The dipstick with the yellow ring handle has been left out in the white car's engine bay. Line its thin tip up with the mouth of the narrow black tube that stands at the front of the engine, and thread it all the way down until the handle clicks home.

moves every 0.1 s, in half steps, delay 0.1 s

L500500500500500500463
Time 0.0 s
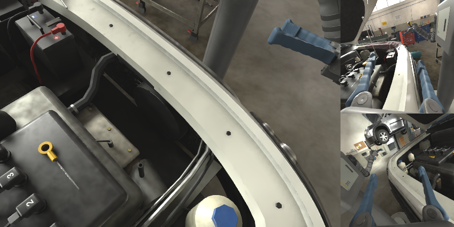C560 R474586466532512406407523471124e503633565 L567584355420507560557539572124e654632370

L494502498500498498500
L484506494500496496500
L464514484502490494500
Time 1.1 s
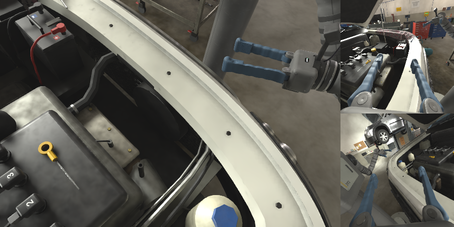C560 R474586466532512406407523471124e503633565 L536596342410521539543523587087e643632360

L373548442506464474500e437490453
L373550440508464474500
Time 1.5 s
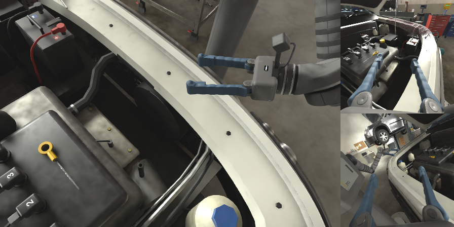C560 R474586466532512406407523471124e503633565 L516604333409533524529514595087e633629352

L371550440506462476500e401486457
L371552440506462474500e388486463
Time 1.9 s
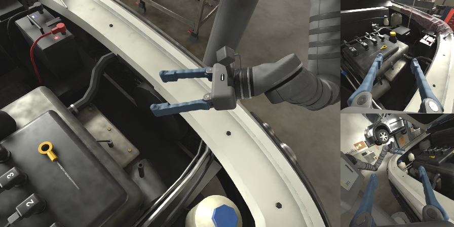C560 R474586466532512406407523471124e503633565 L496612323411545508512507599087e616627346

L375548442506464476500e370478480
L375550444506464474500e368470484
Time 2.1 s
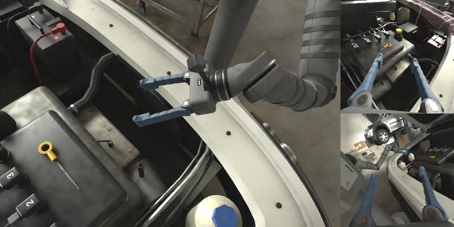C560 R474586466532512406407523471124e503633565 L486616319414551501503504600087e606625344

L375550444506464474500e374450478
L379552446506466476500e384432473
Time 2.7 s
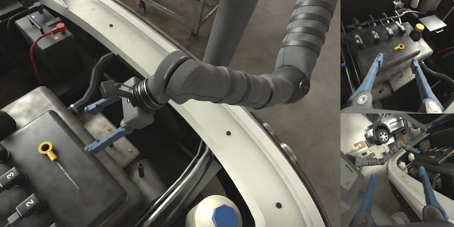C560 R474586466532512406407523471124e503633565 L457629306428567484478499598087e579610338

L427580443504476484500e404434509
L433578447504478486500e400446525
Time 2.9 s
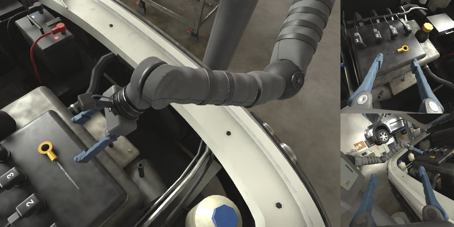C560 R474586466532512406407523471124e503633565 L451635302432571481472499596087e572604339

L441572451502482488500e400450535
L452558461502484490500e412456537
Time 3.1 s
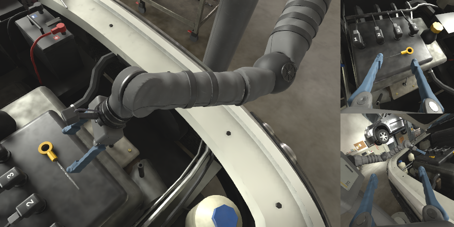C560 R474586466532512406407523471124e503633565 L446642298436574478466499594087e563600341

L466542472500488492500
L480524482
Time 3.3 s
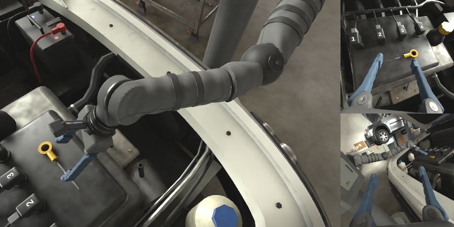C560 R474586466532512406407523471124e503633565 L442646295439576476463499593087e557597344

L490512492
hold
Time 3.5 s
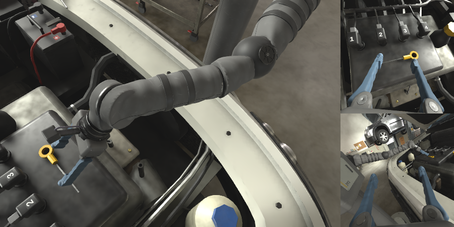C560 R474586466532512406407523471124e503633565 L440648293441576475461500592087e554596345

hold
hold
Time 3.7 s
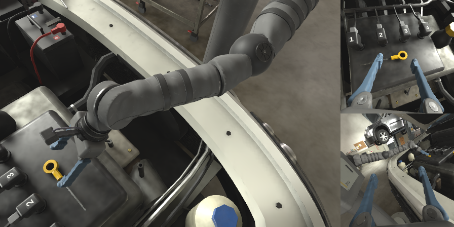C560 R474586466532512406407523471124e503633565 L440648293441576474460500592087e554596346

L500502498500498500537
L502504488500496502500
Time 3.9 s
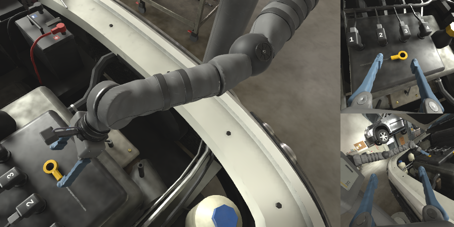C560 R474586466532512406407523471124e503633565 L440648293441576474460500592087e554596346

L502506474498492504500
L505510454498486508500
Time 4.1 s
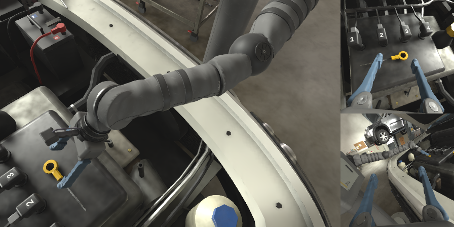C560 R474586466532512406407523471124e503633565 L440649291441576473459500591110e554596346

L507514440496484510500
L507522444496484508500
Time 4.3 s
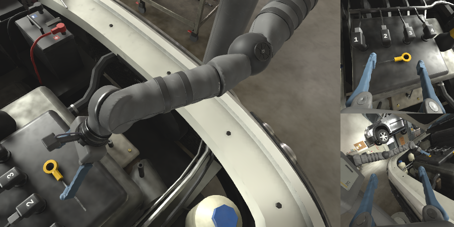C560 R474586466532512406407523471124e503633565 L441650287440574470455500589124e553596346

L507526456496488506500
L502532474496492504500
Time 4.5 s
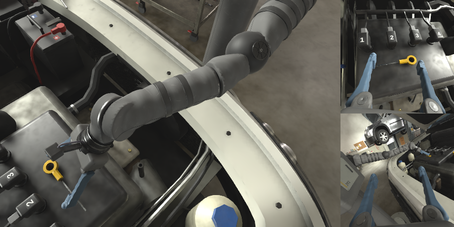C560 R474586466532512406407523471124e503633565 L441652283440573467451500587124e551595348

L502534486
L500530494
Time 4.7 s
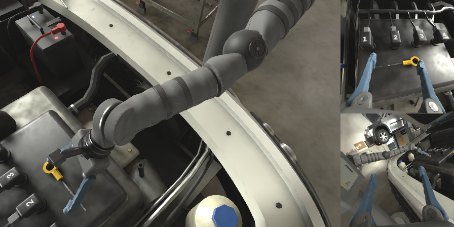C560 R474586466532512406407523471124e503633565 L441654282440572466450500587124e550596349

L502524498500498500460
L508512502500496500460
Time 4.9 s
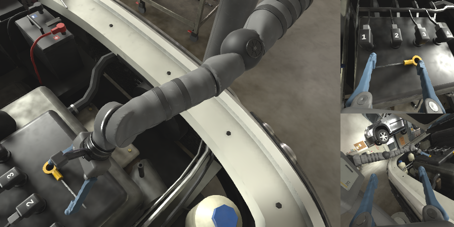C560 R474586466532512406407523471124e503633565 L441656281440572465450500587124e549596350

L520506510502494498460
L538504520502492496500e569526457
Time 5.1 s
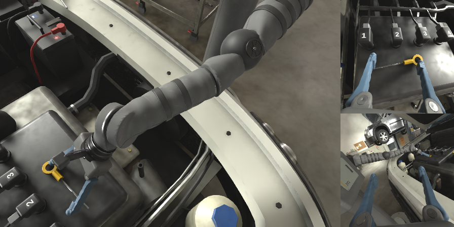C560 R474586466532512406407523471124e503633565 L443657282441572464449500586124e551598349

L552498529504488494500e587518445
L564500537506486492460e591508441
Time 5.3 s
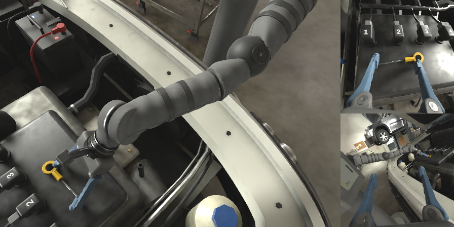C560 R474586466532512406407523471124e503633565 L446657283442573463446500584084e558600345

L565502543506484492460e581496449
L555504549506484492460e561486459
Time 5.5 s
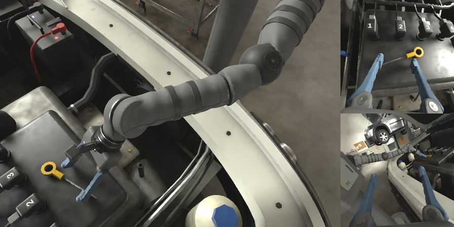C560 R474586466532512406407523471124e503633565 L451656286445574461442500582080e565600340

L541504557506484492460e538478470
L523504564508484492472e514472480
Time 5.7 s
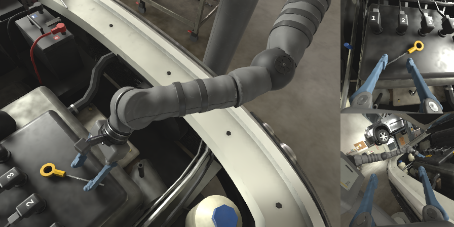C560 R474586466532512406407523471124e503633565 L455657290449576460439500579044e569599337

L509502568508484492500e496468490
L497502570506484492500e480466498
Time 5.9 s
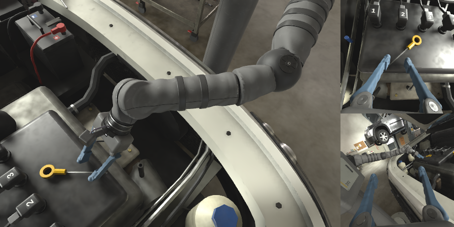C560 R474586466532512406407523471124e503633565 L456657296452578459435500576040e569596336

L489502570506486494500e470466504
L487508564506488494500e466468508
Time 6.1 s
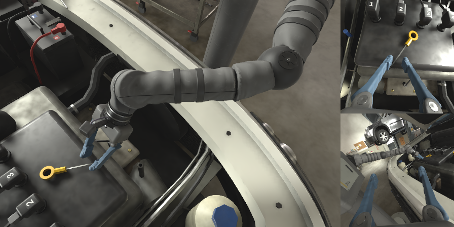C560 R474586466532512406407523471124e503633565 L455657301455579458432500573030e567594336

L489514552504490496500e468472508
L492518538504494496500e474480508
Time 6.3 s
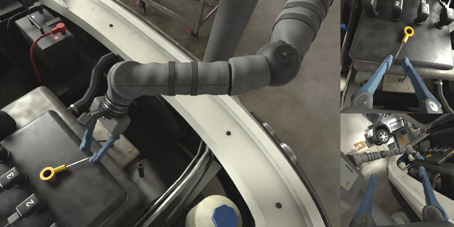C560 R474586466532512406407523471124e503633565 L454658306457580458430500571030e565591337

L496516526e482486506
L498512512
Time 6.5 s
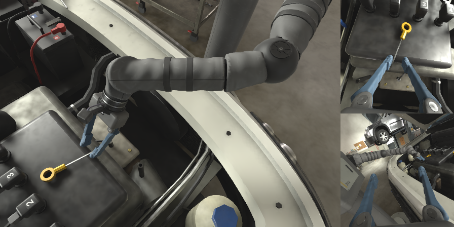C560 R474586466532512406407523471124e503633565 L454659308458580458429500570030e563590337

hold
hold
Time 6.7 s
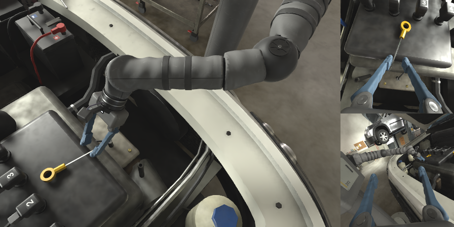C560 R474586466532512406407523471124e503633565 L454659309459581458429500570030e563590337

L498506502500500500470
hold
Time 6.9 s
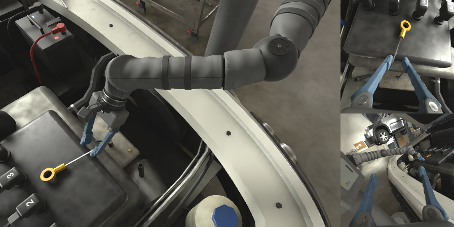C560 R474586466532512406407523471124e503633565 L454660309459581458429500570030e563589337

hold
hold
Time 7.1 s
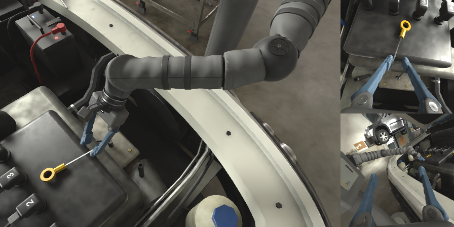C560 R474586466532512406407523471124e503633565 L454660309459581457429500570018e562590338

hold
hold
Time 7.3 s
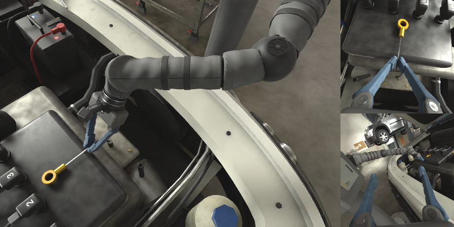C560 R474586466532512406407523471124e503633565 L454660309459581458429500570002e562590338

hold
hold
L504486500500502500500
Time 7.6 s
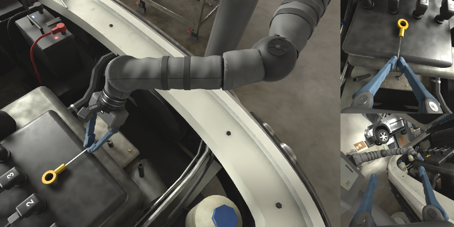C560 R474586466532512406407523471124e503633565 L454660309459581458429500570002e562590338

L508470502500506500500
L518446506500514498500
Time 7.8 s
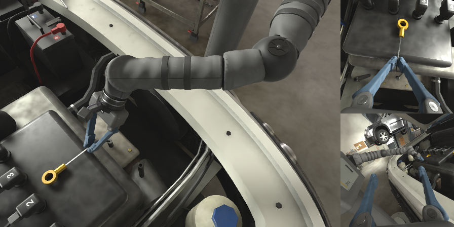C560 R474586466532512406407523471124e503633565 L454659309458581458429500571002e563589337

L528432510500522498500
L546438517500532496500
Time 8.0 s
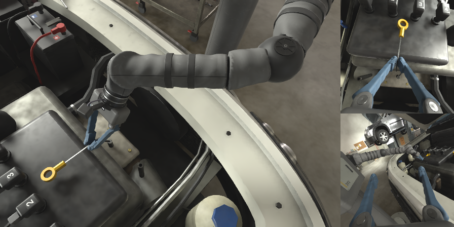C560 R474586466532512406407523471124e503633565 L456654310457581460433501574002e566586334

L562454523500540496500
L578474529502546496500
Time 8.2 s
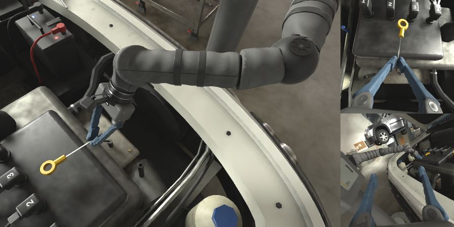C560 R474586466532512406407523471124e503633565 L460649312454581464441502581002e573584331

L588488535502548496500
L594496537502550496500
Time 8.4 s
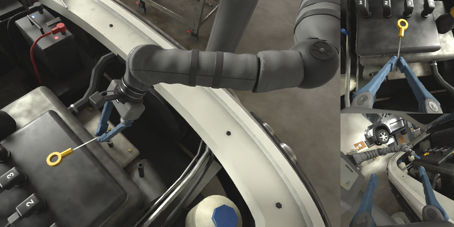C560 R474586466532512406407523471124e503633565 L467648314450582471452502588002e582583327

L596500539500552496500
L596502537500552496500
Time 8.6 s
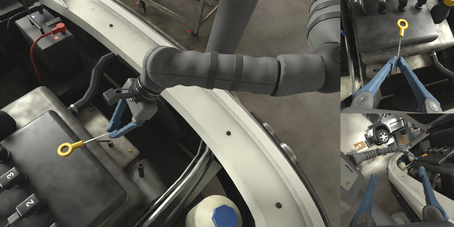C560 R474586466532512406407523471124e503633565 L474648317448582478464503593002e591582325

L596502537502552496500
L598500537502552494500
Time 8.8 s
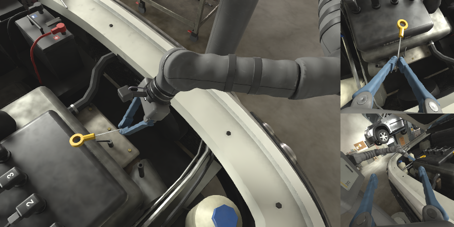C560 R474586466532512406407523471124e503633565 L482648320446583485478503597002e599581324

L598500537502552494500
L600500539500552496500
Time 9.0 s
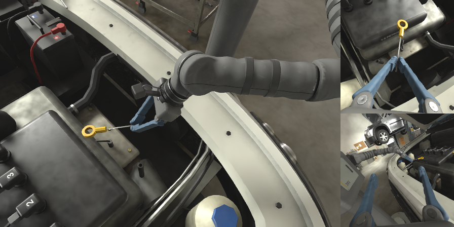C560 R474586466532512406407523471124e503633565 L489648323446584493492503600002e607579323

L600502539500552496500e588476501
L600502539502552496500
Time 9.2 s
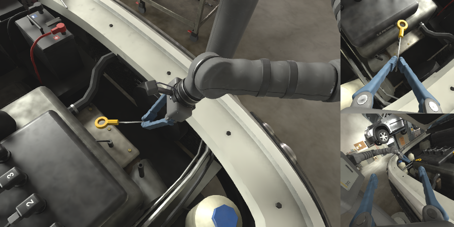C560 R474586466532512406407523471124e503633565 L497648326446584500506504600002e615578323

L600502537502554496500
L600502537502554494500
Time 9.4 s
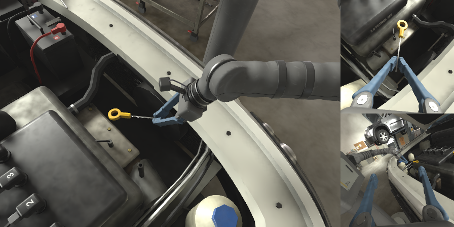C560 R474586466532512406407523471124e503633565 L505648329448585508520503598002e621576323

L600500537500554494500
L598500537500552494500
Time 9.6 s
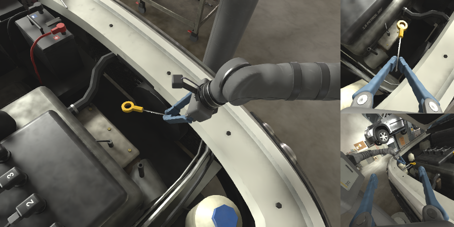C560 R474586466532512406407523471124e503633565 L513648332451586515534503594002e627575324

L598500537500552496500
L598502537502552496500
